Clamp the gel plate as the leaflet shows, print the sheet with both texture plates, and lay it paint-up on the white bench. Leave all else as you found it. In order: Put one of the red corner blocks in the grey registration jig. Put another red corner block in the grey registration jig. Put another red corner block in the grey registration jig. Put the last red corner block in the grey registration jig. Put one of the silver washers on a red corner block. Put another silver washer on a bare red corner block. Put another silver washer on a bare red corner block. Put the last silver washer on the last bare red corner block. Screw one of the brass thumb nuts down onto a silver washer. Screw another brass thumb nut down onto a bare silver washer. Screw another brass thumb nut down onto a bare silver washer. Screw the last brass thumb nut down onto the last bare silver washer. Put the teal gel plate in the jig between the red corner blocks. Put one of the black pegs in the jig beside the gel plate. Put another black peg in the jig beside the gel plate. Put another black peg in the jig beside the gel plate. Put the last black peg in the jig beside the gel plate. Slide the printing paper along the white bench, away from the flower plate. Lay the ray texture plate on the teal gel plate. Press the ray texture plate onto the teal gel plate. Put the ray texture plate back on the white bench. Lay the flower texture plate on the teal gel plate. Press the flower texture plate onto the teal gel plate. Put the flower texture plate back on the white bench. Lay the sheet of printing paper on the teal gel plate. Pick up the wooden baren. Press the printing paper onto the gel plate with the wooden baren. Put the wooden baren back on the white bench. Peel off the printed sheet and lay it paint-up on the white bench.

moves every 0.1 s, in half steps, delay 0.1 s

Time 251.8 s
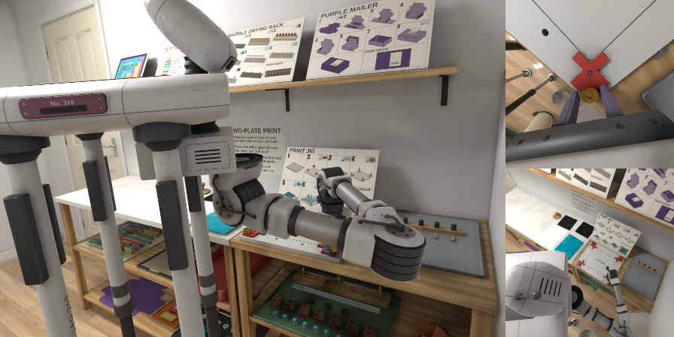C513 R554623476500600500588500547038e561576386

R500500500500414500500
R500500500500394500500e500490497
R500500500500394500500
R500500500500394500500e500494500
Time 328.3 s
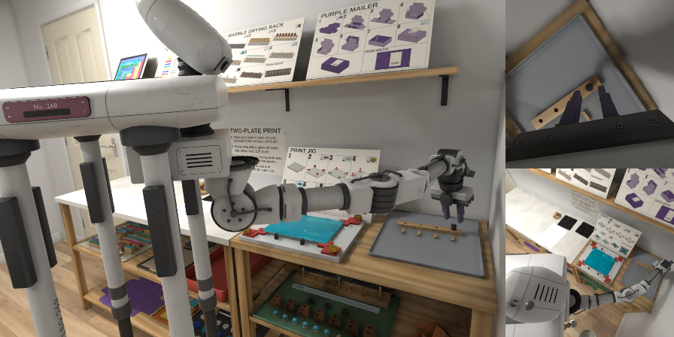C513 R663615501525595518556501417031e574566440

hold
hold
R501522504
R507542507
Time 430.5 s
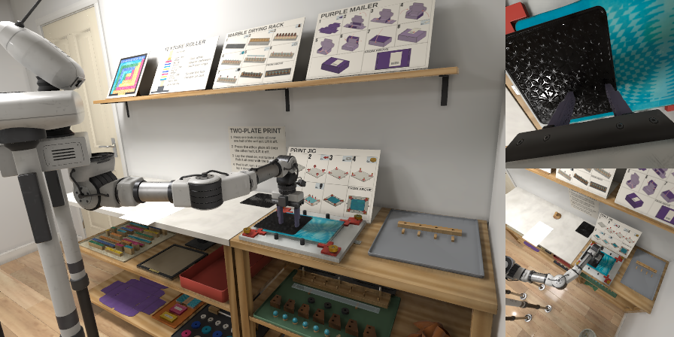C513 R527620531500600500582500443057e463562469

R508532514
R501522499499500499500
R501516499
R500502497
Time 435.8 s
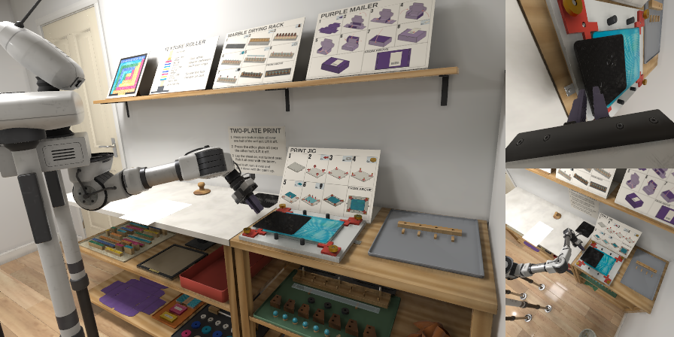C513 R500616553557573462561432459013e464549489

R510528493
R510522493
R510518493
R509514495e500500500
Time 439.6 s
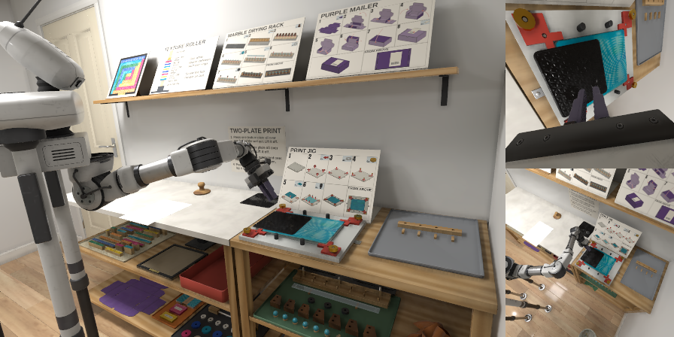C513 R509604547550579465565439456013e462542479

R451554533493500490500
R451554533493500490500e505522545
R454550530493500490500e503520547
R471532519
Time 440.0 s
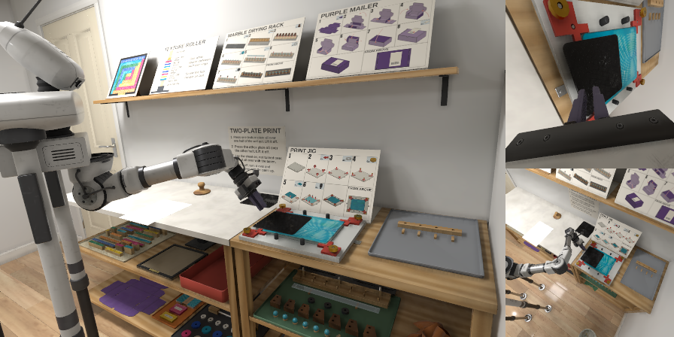C513 R500615553556573461561432459013e463547488

hold
hold
R500500500
hold
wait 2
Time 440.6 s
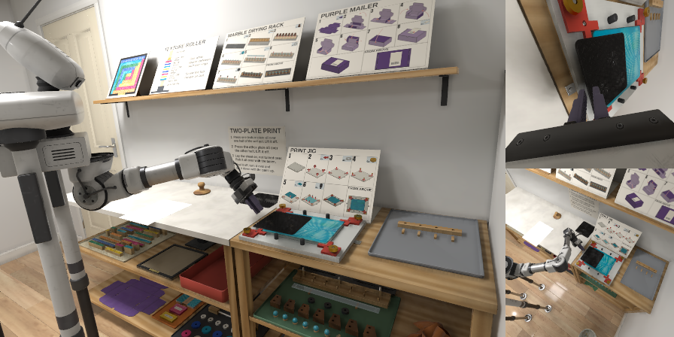C513 R499616554556573461561432459013e463547489

R507514496
R513526493
R513528490
R512520492500498500500
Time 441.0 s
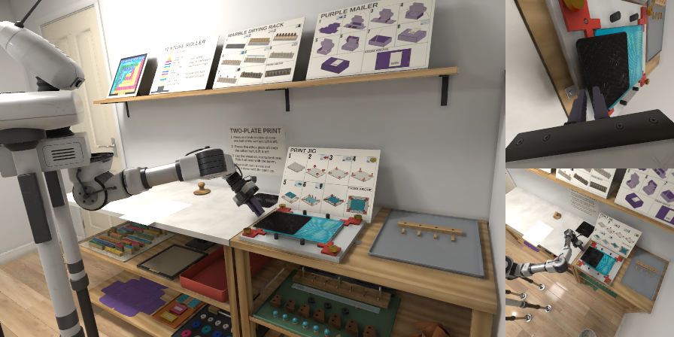C513 R501620552556573461561432459013e464550489

R512516492
R512514492
R510508493
R509502495499500499500
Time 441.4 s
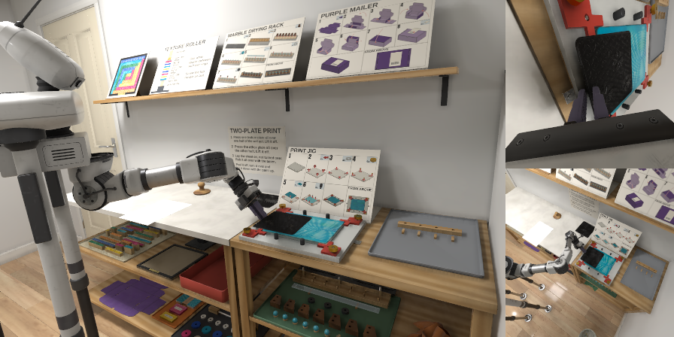C513 R504622551557573462561432460013e464551488

R507488496493500490500
R506470497488500481500e495476521
R504456499488500479500e494468525
R504450496486500480500
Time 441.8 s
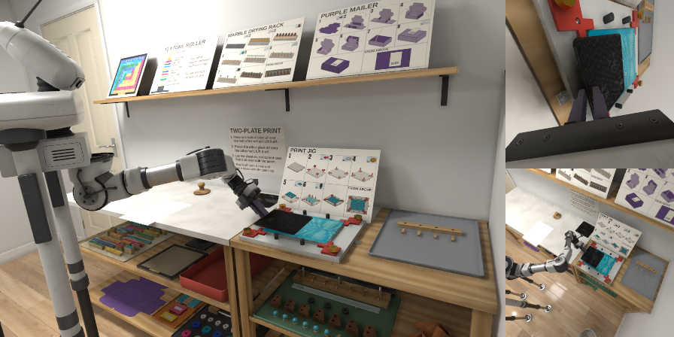C513 R505617550564564457553423464013e463547491

R510448493490500487500
R514448492496500493500
R514448489499500499500
R517450486500500503500e493468481
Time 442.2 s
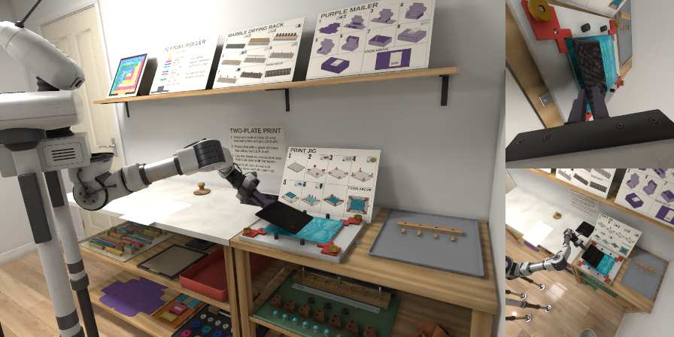C513 R507606548568558455548418468013e462542490

R524450485505500509500e492466469
R530448482512500516500e492470457
R535448475514502520500
R536452474515500522500
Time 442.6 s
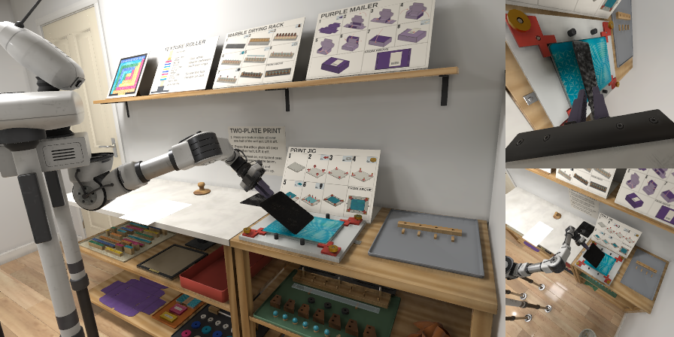C513 R513595544561568458556426462013e461535482

R540458473518500524500
R543462470518500527487
R547474469518500527500
R546486470518500524500
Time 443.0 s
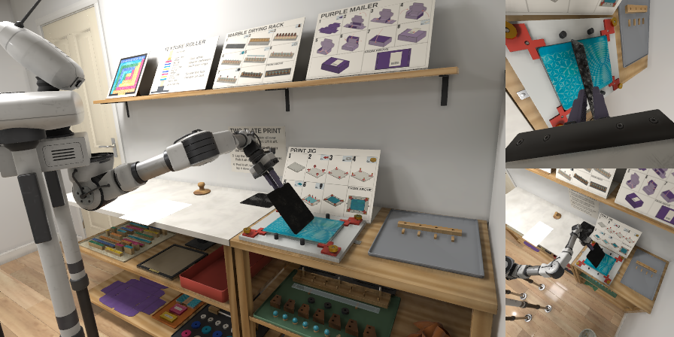C513 R522587538546583468569444454003e460535473

R530496479512500516500
hold
hold
hold
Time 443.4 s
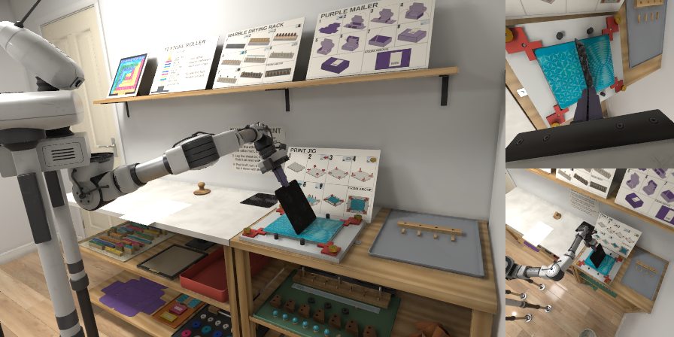C513 R526586536540588473573452451001e460537472

R500474500e494480503
R496444504e490466507
R484436524499492499500e490466513
R472450546499482499500e494478517
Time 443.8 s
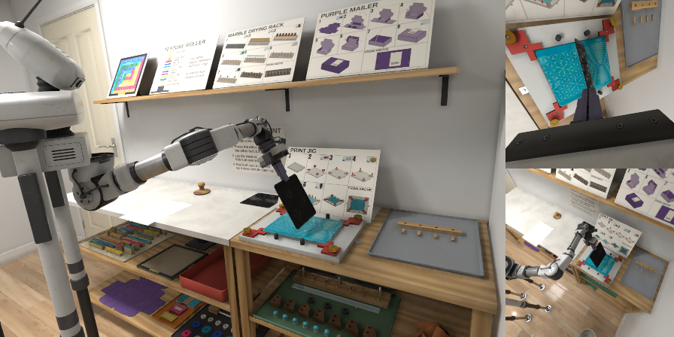C513 R523576539541587474574451454001e459531473

R460476571501472499500e498486521
R450494589501466499500e501494527
R443504596500462497500e504500533
R443508596499462499500e503504535
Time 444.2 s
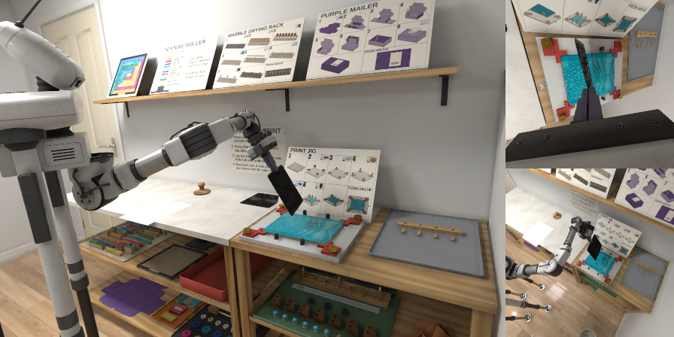C513 R514574555547587484582451471001e458530478

R444508598500462500500e502502540
R444506598501462499500e502504542
R443506596501462499500e502506542
R443508596501462499500e502508548
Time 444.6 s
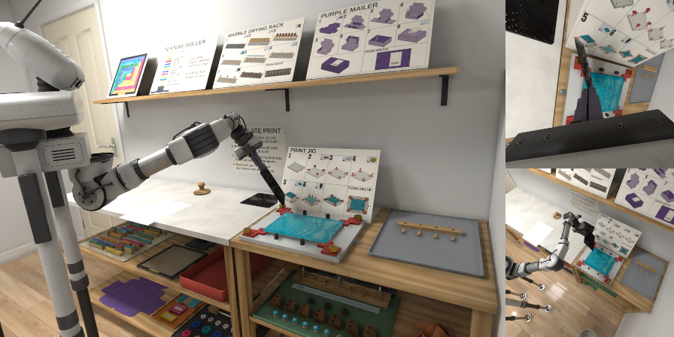C513 R502576576550587498586450495001e459531488

R443508599501462499500e500508550
R441506598501462499500e497508552
R443506596501462499500e496510554
R443508596501462499500e496516556
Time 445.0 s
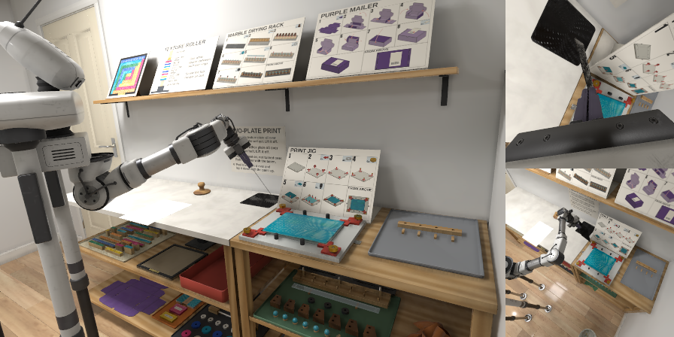C513 R490577597549586513584449519001e458532499

R440508596501462499500e493514559
R440506596500462497500e489512561
R440506596500462497500e486512561
R441506595501462499500e484516562
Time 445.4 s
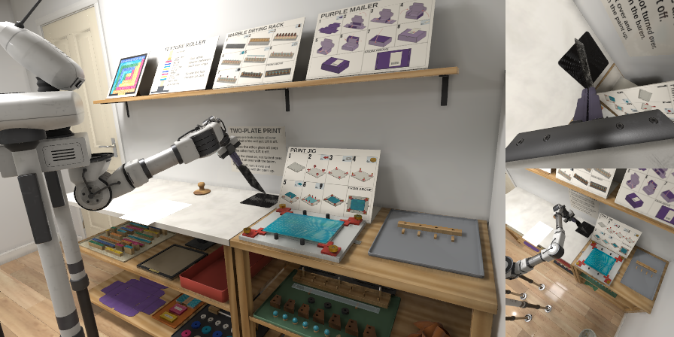C513 R475579620544585527573448545001e456535512

R440508596501462499500e482518562
R440506596501462499500e479520565
R438506595501462499500e474520566
R438506595501462499500e470520567
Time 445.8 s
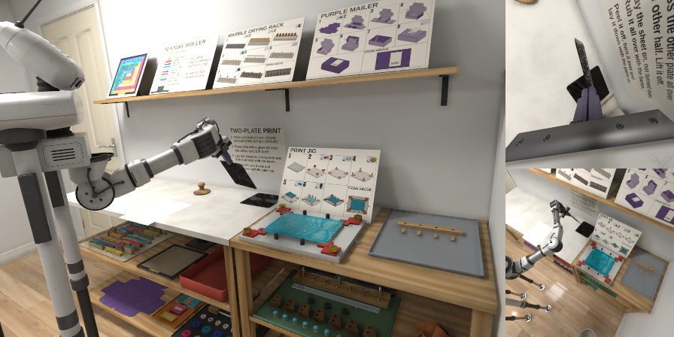C513 R464580638536585538560448561001e451539526

R438508595501462499500e466522566
R443508588501464499500e463518563
R465504556501478499500e475514538
R488500520501492499500
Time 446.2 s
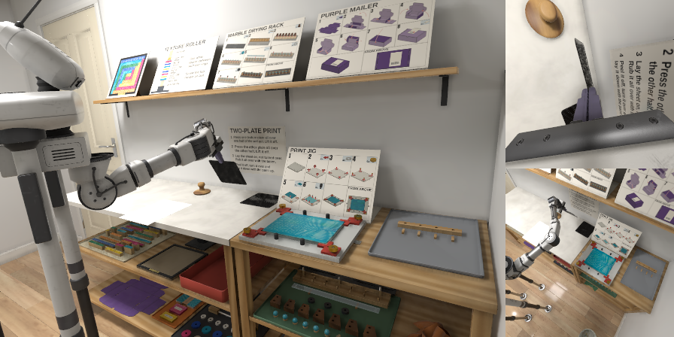C513 R452582656527585546543447573001e444543539

hold
hold
hold
hold
hold
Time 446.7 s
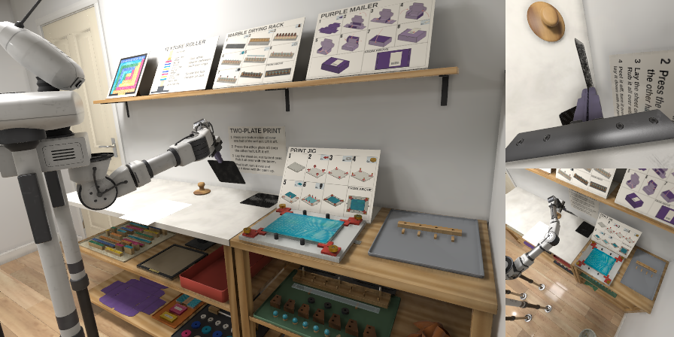C513 R453581655527585546542447573001e444543539

R497516494504500499500
R493534490507500496500
R492542488510500496500
R492540488511500495500
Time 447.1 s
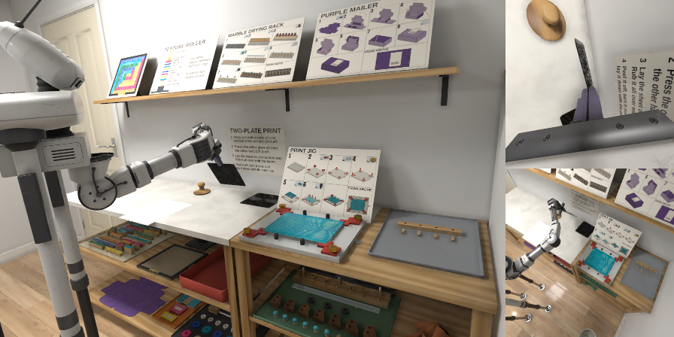C513 R451587654529582550541442571001e448546535

R493542487510500493500e519514476
R492540488509500495500e515512481
R492540488510500496500e515514481
R493538490510500496533
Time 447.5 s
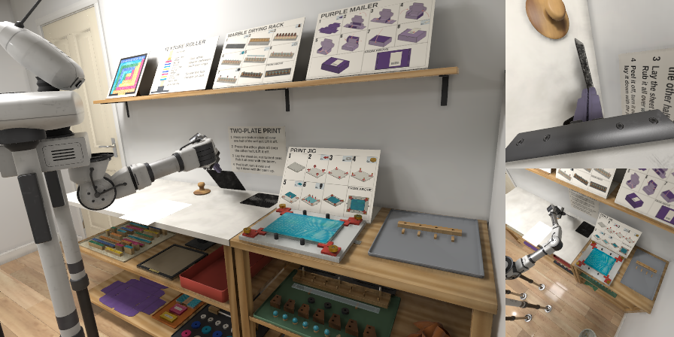C513 R450596651533576556539436566001e451549530

R496524493
hold
hold
hold
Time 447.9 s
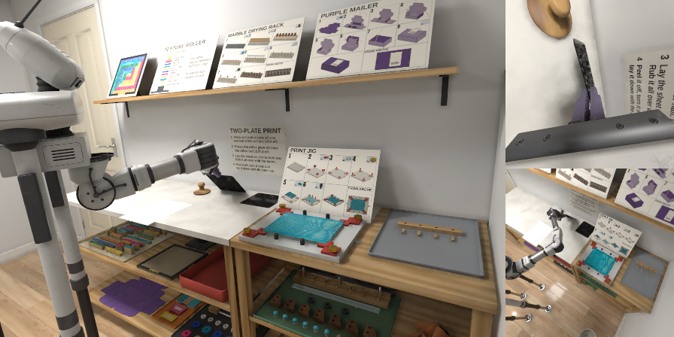C513 R450599650533575558538433564026e452551529

hold
hold
hold
R499504499501500499500
R492520486506500497500
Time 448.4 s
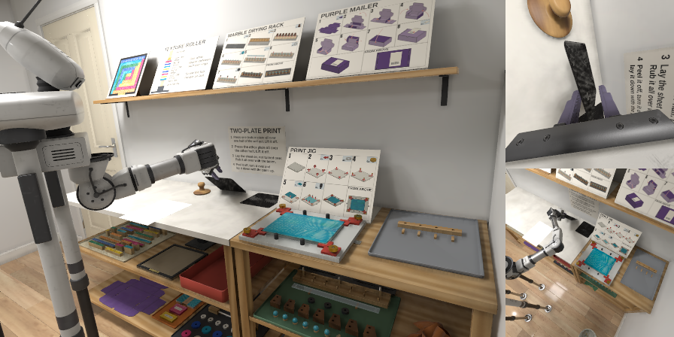C513 R449599650534574558538433564034e452551529

R485538473509500495500
R482550470507500496500
R484556474e510526485
R485556478499500501500e506520492
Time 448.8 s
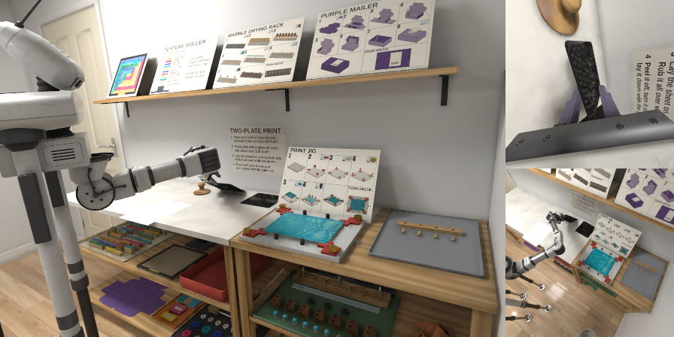C513 R447608645536571561536429561034e455556524

R488556479493500504500
R490552484490500507500
R495550489487500507500
R493542490489500505500
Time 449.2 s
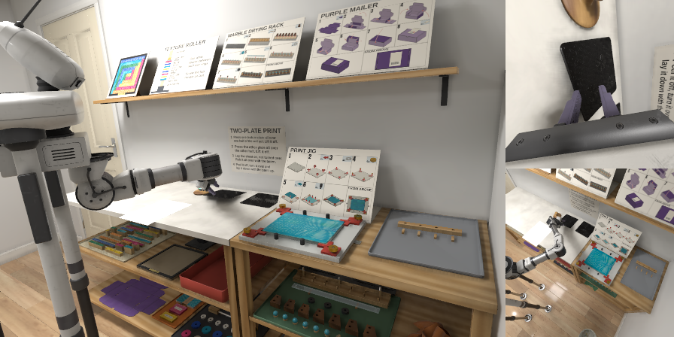C513 R444619641533575557538434565034e456560524

R490532484491498505500
R489518480
R488506479499500501500
R490500487
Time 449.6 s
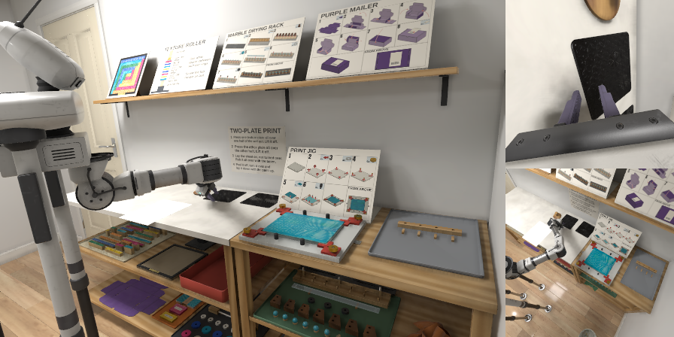C513 R442625638530579554540438568034e456562523

hold
hold
hold
hold
R496468493e500470497
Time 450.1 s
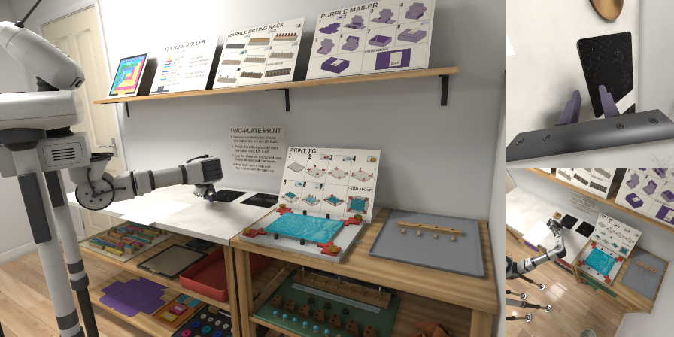C513 R442625637531579553540439568034e456562523

R492436486e503452489
R492420483
R493428484
R493460490
